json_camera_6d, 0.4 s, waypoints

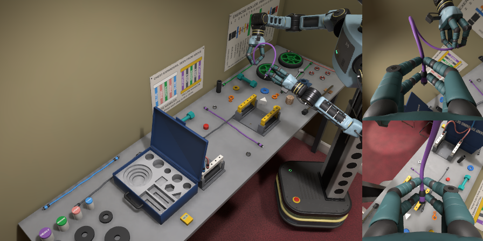R 381 -304 1873, -11 99 8, -99 -11 10, 1, tips 18 -9 132, 19 8 132, -19 11 130, -19 -13 130. L 425 -234 1707, -73 -57 36, 29 22 93, 1, tips 19 8 131, 19 -8 132, -19 -9 130, -19 15 130. Base. Camera 1447, 0 -73 -68
{"right": {"position": [0.381, -0.304, 1.873], "rotation": [-0.106, 0.068, -0.992, -0.989, -0.114, 0.098], "gripper": 0.001, "thumb": [0.018, -0.009, 0.132], "index": [0.019, 0.008, 0.132], "middle": [-0.019, 0.011, 0.130], "ring": [-0.019, -0.013, 0.130]}, "left": {"position": [0.425, -0.234, 1.707], "rotation": [0.616, -0.788, -0.003, 0.287, 0.222, 0.932], "gripper": 0.001, "thumb": [0.019, 0.008, 0.131], "index": [0.019, -0.008, 0.132], "middle": [-0.019, -0.009, 0.130], "ring": [-0.019, 0.015, 0.130]}, "base": [0.000, 0.000, 0.000]}

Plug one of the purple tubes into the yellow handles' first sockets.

{"right": {"position": [0.381, -0.303, 1.872], "rotation": [-0.113, 0.084, -0.990, -0.988, -0.111, 0.104], "gripper": 0.000, "thumb": [0.018, 0.020, 0.113], "index": [0.019, -0.031, 0.101], "middle": [-0.019, -0.025, 0.105], "ring": [-0.019, 0.024, 0.105]}, "left": {"position": [0.425, -0.232, 1.706], "rotation": [0.615, -0.788, -0.005, 0.289, 0.220, 0.932], "gripper": 0.000, "thumb": [0.019, -0.019, 0.113], "index": [0.019, 0.030, 0.102], "middle": [-0.019, 0.025, 0.105], "ring": [-0.019, -0.019, 0.107]}, "base": [-0.019, -0.019, 0.014]}
